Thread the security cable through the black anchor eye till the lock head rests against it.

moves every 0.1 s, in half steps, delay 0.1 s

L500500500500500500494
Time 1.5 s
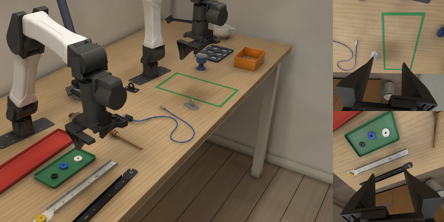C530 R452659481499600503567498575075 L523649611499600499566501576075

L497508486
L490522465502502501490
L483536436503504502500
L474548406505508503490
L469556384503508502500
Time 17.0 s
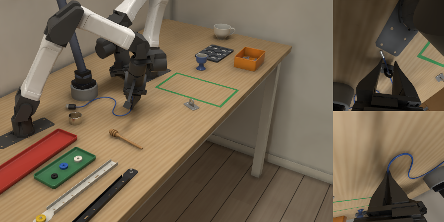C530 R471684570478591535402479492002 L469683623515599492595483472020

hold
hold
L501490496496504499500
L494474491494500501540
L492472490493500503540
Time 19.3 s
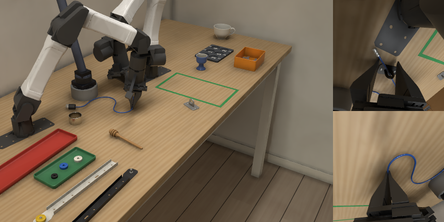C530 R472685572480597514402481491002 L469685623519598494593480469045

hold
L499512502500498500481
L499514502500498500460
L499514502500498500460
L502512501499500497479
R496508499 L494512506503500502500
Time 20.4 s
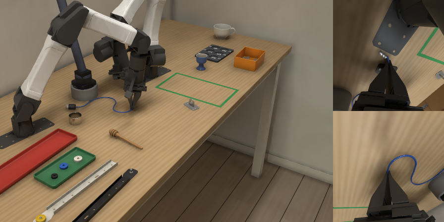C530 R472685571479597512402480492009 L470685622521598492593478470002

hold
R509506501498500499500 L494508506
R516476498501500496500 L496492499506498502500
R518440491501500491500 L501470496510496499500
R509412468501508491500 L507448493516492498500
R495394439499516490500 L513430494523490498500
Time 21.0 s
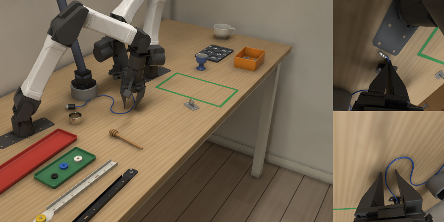C530 R471683570477597512403478493034 L470685622521597493593478471002

R483392402499530483500 L530418498531488497500
R481396377499540476500 L540404500533492498500
R472410357497548472500 L560390499528498502500
R470426353495550475500 L578382499518506505500
R475442364494544477500 L599376496511512505500
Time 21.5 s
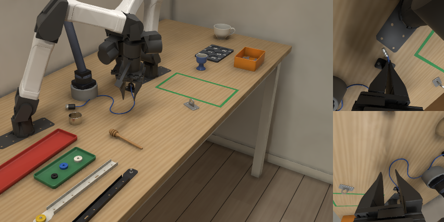C530 R470668556489598517401488507034 L471680621516598509597486481002

R481452380495536478500 L620378493502520501500
R486462405496528481500 L640380494494526494500
R488470427496520485500 L643404501491528492500
R495480453 L637438507493528493500
R498488474 L628458496491528496500
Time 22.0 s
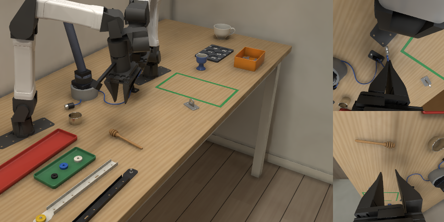C530 R466659535504599517405498531034 L483666620502599513599500485002

R499494487497500493500 L621466487
L624468483492524494500
L628468484
L636466487497520493500
L641466490
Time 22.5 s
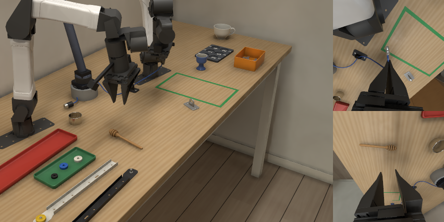C530 R466658533505599516406500534034 L502661620502600510598500482002

L644466489497520493500
L645466488493520493500
L641466486491520492500
L637468485491518492500
L629472487493516493500
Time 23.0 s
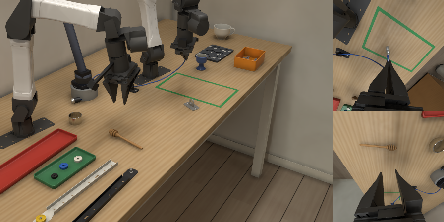C530 R466658533506599516406500534034 L525656620502600507598499480002

L604476492495514497500
L583478497497512498500
L564478497
hold
hold
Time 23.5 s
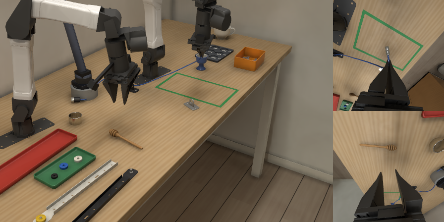C530 R466658533506599516406500534034 L538653620498600507597504477002

hold
hold
L547488488
L554488488494502484500
L570488489492502483500
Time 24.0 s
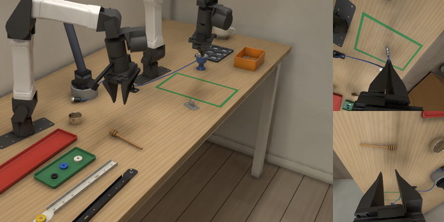C530 R466658533506599516406500534034 L538652621497600507597505474002

L582488489491500482500
L593486490489500481500
L599486489489500481500
L603486489487502480500
L604486487487502480500
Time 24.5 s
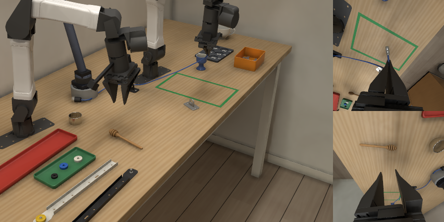C530 R466658533506599516406500534034 L544652622497600506597505476002

L604488487487502480500
L599490489488502482500
L586492490
L574496494492502490500
L562496493
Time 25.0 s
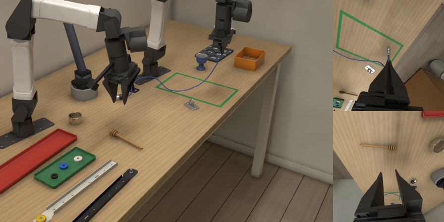C530 R466658533506599516406500534034 L558650622504600501597497478002

L552496494493502493500
L542496492
hold
hold
hold
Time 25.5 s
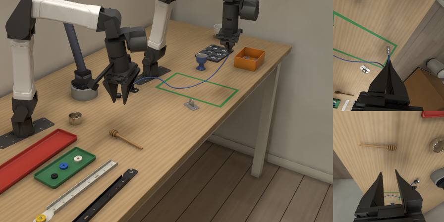C530 R466658533506599516406500534034 L564649622505600500597495478002

hold
L536496493496502492500
L553494492496504488500
L580490495495504482500
L602488498494506477500
L620488500494506470500
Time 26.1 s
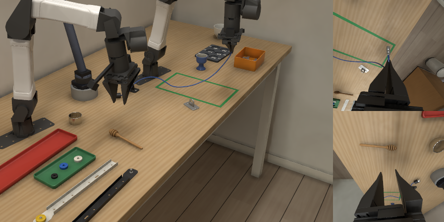C530 R466658533506599516406500534034 L566649622506600499597494477002

L631486501493508467500
L638484502495508463500
L643480501497510462500
L646480501498510460500
L645480502498510460500
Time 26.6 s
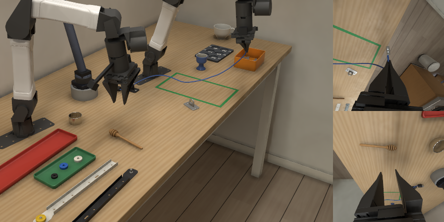C530 R466658533506599516406500534034 L582648622517598496595482476002

L634480504498508463500
L623480507499508466500
L608478507499506468500
L595476505499504468500
L583474502
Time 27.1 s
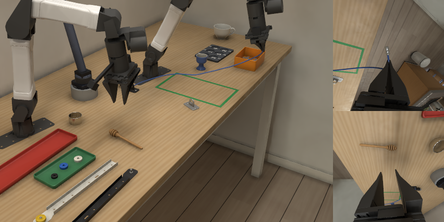C530 R466658533506599516406500534034 L597647623527596494592472473002

L575472499
hold
hold
hold
hold
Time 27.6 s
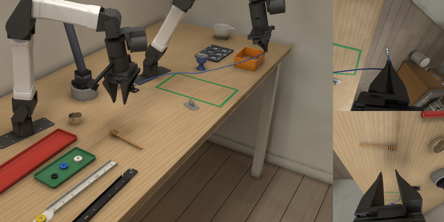C530 R466658533506599516406500534034 L599647624528596494591471471002

hold
hold
hold
hold
hold
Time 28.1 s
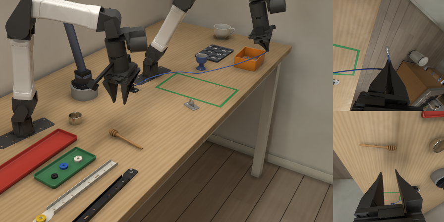C530 R466658533506599516406500534034 L600646623530595493591469471002

hold
hold
hold
hold
hold
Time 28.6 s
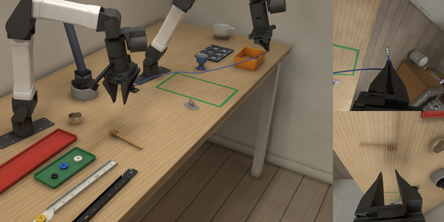C530 R466658533506599516406500534034 L600646623530595493591469471002

hold
hold
hold
hold
hold
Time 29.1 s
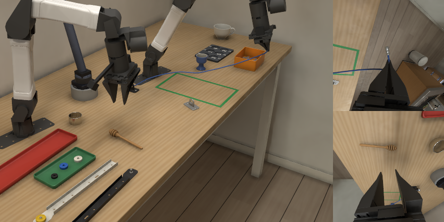C530 R466658533506599516406500534034 L601646623531595493591469471002

hold
hold
hold
hold
hold
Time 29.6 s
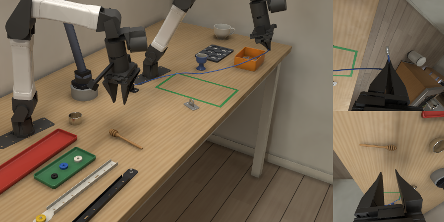C530 R466658533506599516406500534034 L602646624532594493590467472002

hold
hold
hold
hold
hold
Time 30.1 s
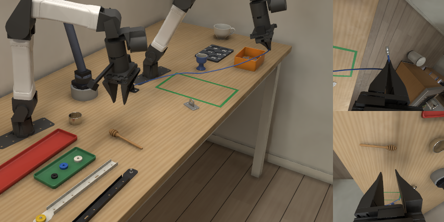C530 R466658533506599516406500534034 L602646624533594494590467472002

hold
hold
hold
L540486498498502484500
hold
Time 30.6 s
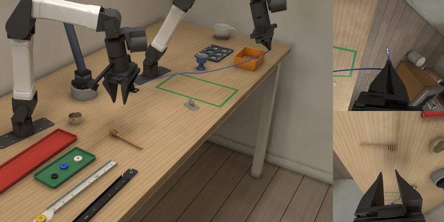C530 R466658533506599516406500534034 L602646624533594494590466472002

hold
L540488498
hold
hold
hold
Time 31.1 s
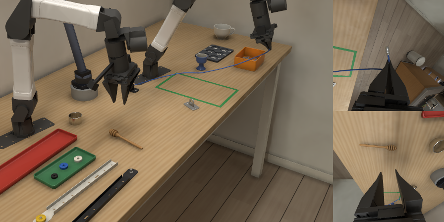C530 R466658533506599516406500534034 L602645624533594494590466472002

hold
hold
hold
hold
hold
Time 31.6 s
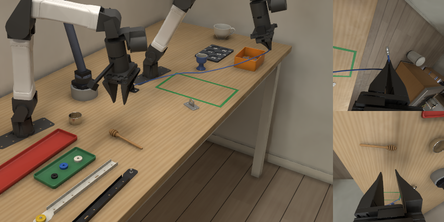C530 R466658533506599516406500534034 L603645624534594493590466472002

hold
hold
hold
hold
hold
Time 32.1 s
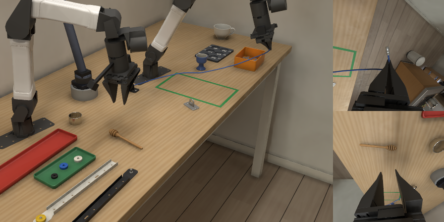C530 R466658533506599516406500534034 L603645624534594493590466472002

hold
hold
hold
hold
hold
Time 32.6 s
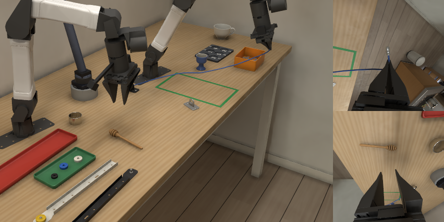C530 R466658533506599516406500534034 L603645624534594493590466472002

hold
hold
hold
hold
hold
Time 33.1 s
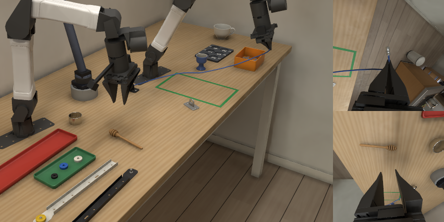C530 R466658533506599516406500534034 L603645624534594493590466472002

hold
L537488498
hold
hold
hold
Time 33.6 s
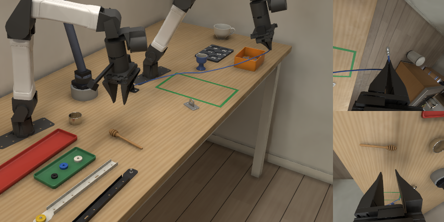C530 R466658533506599516406500534034 L603645624534594493590466472002

hold
hold
hold
hold
L499494476504502493500
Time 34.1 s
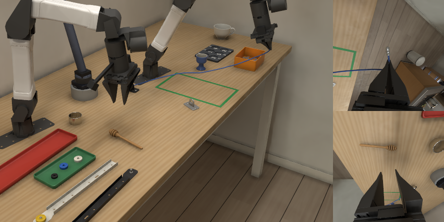C530 R466658533506599516406500534034 L603645624534594493590466472002

L466498454509504497500
L448496423517506489500
L442492399524506478500
L449476378527506463500
R498492492498498496500 L465460369527504448500
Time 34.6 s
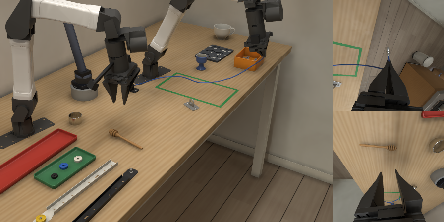C530 R466658533506599516406500534034 L594650613530595500589472463002

R482492481500498500500 L476450369528500439500
R464490464502498501500 L480446374529498438500
R440486439503500502500 L476446381529496438500
R417482419502498504500 L469454384533496440500
R408476408 L465464383534498441500
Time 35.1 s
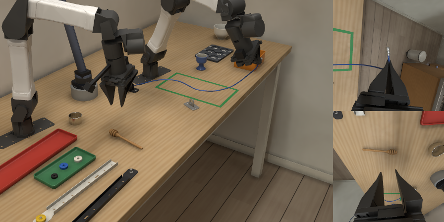C530 R463658528506599516407500536034 L585644588554584511575458449002

R407476405505492503500 L454470385535500444500
R409478409506490502500 L439476393532506452500
R416480413509488501500 L425480403531512461500
R429476422507486497500 L409488413527522477500
R445472430504484493500 L393498422527530492500
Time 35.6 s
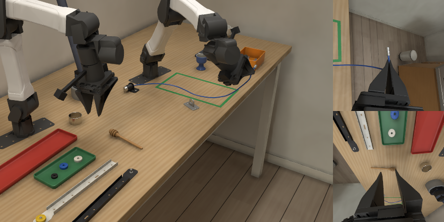C530 R449654508506599515408500540034 L574643564573566517559452435002

R455472444499484494500 L381510426523536501500
R463474454496484495500 L373522428522538507500
R475476469495486497500 L369534426521540509500
L367544426524540511500
L363558431526542515500
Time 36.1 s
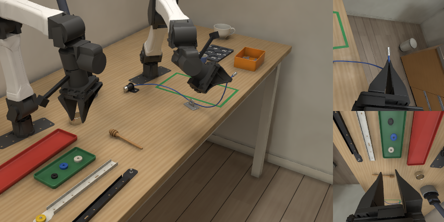C530 R441653498505599516407499536034 L552643550576565506543458420002

L362572437529544517500
L363586450530544520500
L366594467532544524500
L375600489536538529500
L386602506539530535500
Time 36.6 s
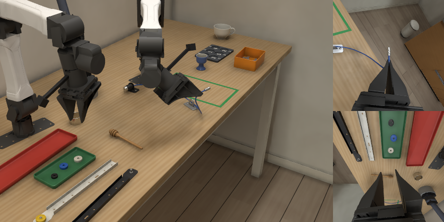C530 R441653498505598517406499534034 L528652540571570497523472407002

L394606519540524541500
L400618535545522541500
L401634548548522544500
L404642551548524544500
L406636551545522541500
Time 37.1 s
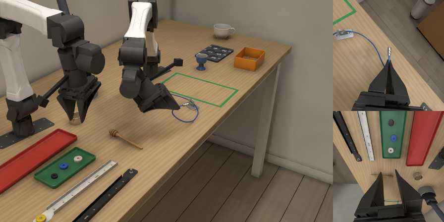C530 R441653498505598517406499534034 L511666542557582501513493401002

L414622544538520540500
L429600535530516534500
L443580525523512530500
L457562517
hold
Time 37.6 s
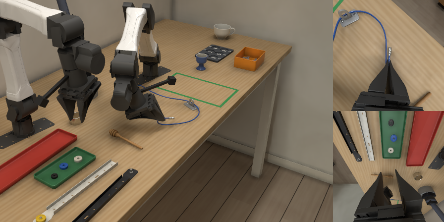C530 R441653498505598517406499534034 L501680549543590512504512401002

hold
hold
hold
hold
L478538507509504508532
hold
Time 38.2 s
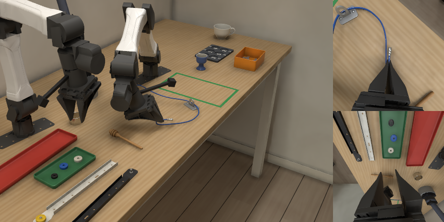C530 R441653498505598517406499534034 L500682549541590513503513401002

hold
L484532506
L487506501504504505500
L487466494499504504500
L487426491497504505500
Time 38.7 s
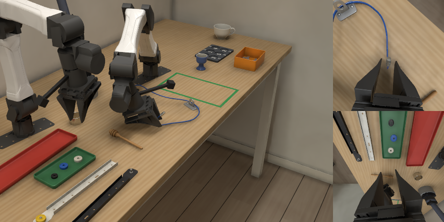C530 R441653498505598517406499534034 L498683549539591514502514401034

L487386491
L491352492490508501500
L501332498483514496500
L506332509481518492500
L509344511479518491500
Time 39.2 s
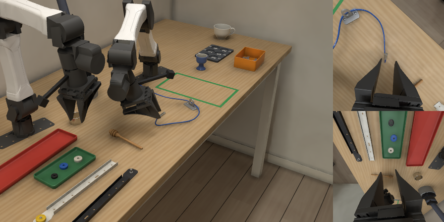C530 R441653498505598517406499534034 L497670546538592509501510400034

L510374507482516491500
L508414503
L503448502493510493500
hold
hold
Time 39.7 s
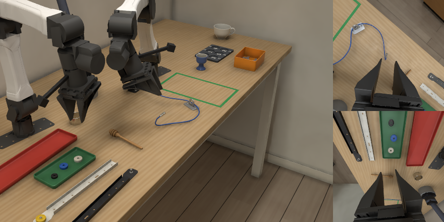C530 R441653498505598517406499534034 L499652548540592499496500400034

hold
hold
hold
hold
hold
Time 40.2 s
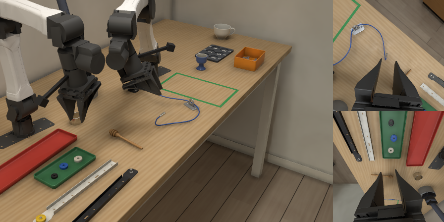C530 R441653498505598517406499534034 L498652547541591498495501400034

hold
hold
hold
hold
